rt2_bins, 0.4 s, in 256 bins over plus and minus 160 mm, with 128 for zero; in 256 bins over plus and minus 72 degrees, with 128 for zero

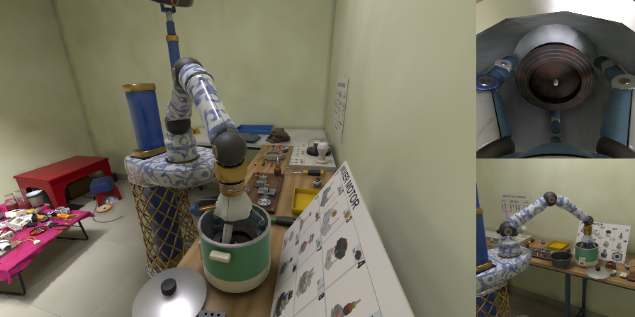R 535 -301 84, -1 1 -100, -26 96 1, 128, tips 0 -72 147, 63 36 146, -62 36 146. Base. Camera 787 -667 467, -50 80 -33, 85 52 -5

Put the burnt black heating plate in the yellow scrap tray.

0 128 128 127 128 128 128 68 128 138 128 120 123 127 136 123 127 128 128 128
